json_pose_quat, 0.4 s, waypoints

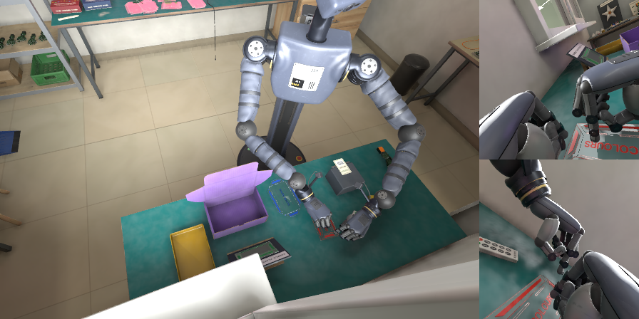R 615 196 802, 32 44 -84, 63 56 54, 0, tips 21 44 80, 18 47 124, 6 44 74, -10 41 66, -22 39 60. L 647 235 823, 23 -40 -88, -79 45 -41, 0, tips 22 -44 80, 18 -47 124, 6 -44 74, -10 -40 66, -22 -39 60. Base. Camera 1010 -158 1784, -54 -5 -84, -18 98 6
{"right": {"position": [0.615, 0.196, 0.802], "rotation": [0.063, 0.378, 0.881, 0.278], "gripper": 0.000, "thumb": [0.021, 0.044, 0.080], "index": [0.018, 0.047, 0.124], "middle": [0.006, 0.044, 0.074], "ring": [-0.010, 0.041, 0.066], "little": [-0.022, 0.039, 0.060]}, "left": {"position": [0.647, 0.235, 0.823], "rotation": [0.004, -0.468, 0.850, -0.240], "gripper": 0.000, "thumb": [0.022, -0.044, 0.080], "index": [0.018, -0.047, 0.124], "middle": [0.006, -0.044, 0.074], "ring": [-0.010, -0.040, 0.066], "little": [-0.022, -0.039, 0.060]}, "base": [0.000, 0.000, 0.000]}

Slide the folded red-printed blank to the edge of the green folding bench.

{"right": {"position": [0.615, 0.198, 0.796], "index": [0.017, 0.047, 0.124], "middle": [0.006, 0.043, 0.075], "little": [-0.023, 0.039, 0.059]}, "left": {"position": [0.646, 0.234, 0.823], "rotation": [0.005, -0.467, 0.851, -0.239], "thumb": [0.022, -0.044, 0.081], "index": [0.017, -0.048, 0.125], "ring": [-0.010, -0.041, 0.067], "little": [-0.023, -0.039, 0.059]}}
